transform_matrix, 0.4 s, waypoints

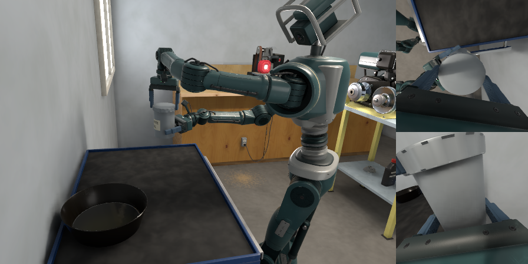R 566 246 73, 43 90 -13, 90 -43 0, 89. L 561 239 175, 2 1 -100, 92 40 2, 98. Camera -179 1167 483, 49 -80 -34, -85 -53 3
right matrix: 0.054 0.903 0.427 0.566 0.117 -0.430 0.895 0.246 0.992 0.002 -0.129 0.073; gripper: 0.089
left matrix: -0.396 0.918 0.020 0.561 0.918 0.396 0.013 0.239 0.004 0.023 -1.000 0.175; gripper: 0.098

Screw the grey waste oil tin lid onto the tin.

right matrix: 0.040 0.903 0.428 0.565 0.114 -0.430 0.896 0.245 0.993 0.013 -0.120 0.075; gripper: 0.074
left matrix: -0.395 0.919 0.008 0.561 0.919 0.395 0.012 0.237 0.008 0.012 -1.000 0.170; gripper: 0.083
